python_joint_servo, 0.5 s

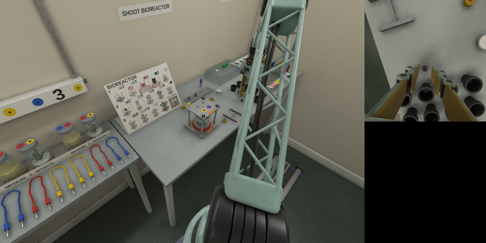R joints 61 55 76 0 48 49, 481 -825 49, 0 0 -100, 94 -35 0, 36. Torso joints 155. Base. Camera 41 156 738, 54 -48 -69, -67 -74 0
arm.servo_j([1.070, 0.966, 1.332, -0.002, 0.846, 0.855])
arm.gripper.move(0.036)
torso.move(0.155)
base.move(0.000, 0.000, 0.000)

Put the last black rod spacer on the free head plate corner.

arm.servo_j([1.071, 0.987, 1.337, -0.001, 0.818, 0.853])
